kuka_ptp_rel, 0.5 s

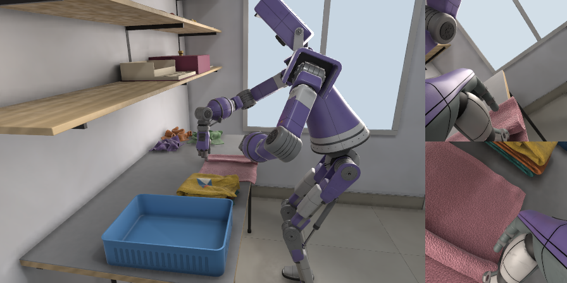R joints 82 8 -74 65 63 -78 -35, 506 12 48, -2 -45 -89, 4 89 -45, 21, tips 15 22 124, 15 72 125, 7 43 74, -10 40 66. L joints 46 53 -71 118 95 -25 -64, 274 4 51, 2 -45 -89, -4 89 -45, 19, tips 15 -23 124, 15 -71 126, 6 -44 74, -10 -40 66. Torso joints 452. Base. Camera 181 1299 569, 21 -92 -32, -98 -21 -3

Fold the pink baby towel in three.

R: PTP_REL {A1 1.39, A2 -3.83, A3 0.29, A4 -2.29, A5 -0.24, A6 -1.24, A7 1.39}
R: GRIP(27.8)
R: SET_thumb({thumb_x 0.0, thumb_y -1.0, thumb_z -0.1})
R: SET_index({index_x 0.3, index_y 1.2, index_z -0.3})
L: PTP_REL {A1 -1.55, A2 4.81, A3 3.11, A4 2.37, A5 6.34, A6 -1.50, A7 -5.16}
L: GRIP(28.0)
L: SET_thumb({thumb_x -0.1, thumb_y 1.9, thumb_z 0.0})
L: SET_index({index_x 0.3, index_y -1.2, index_z 0.1})
